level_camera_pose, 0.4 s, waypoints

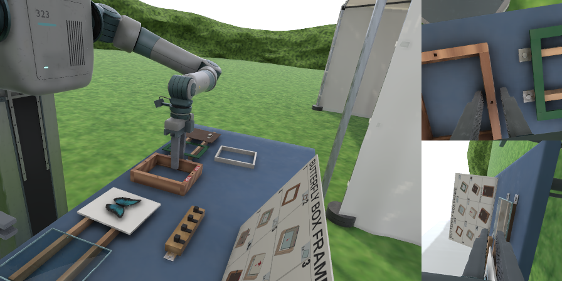R -355 378 401, 94 11 -31, -11 99 2, 14. L -73 413 801, 0 100 0, 32 0 95, 31. Base. Camera 434, 4 37 93, 99 -10 0
R411594350594511469489599502014 L482603450500600500532500595031 B500500500

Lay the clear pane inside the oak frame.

R411596350594512468489599504014 L482602450500600500532500595031
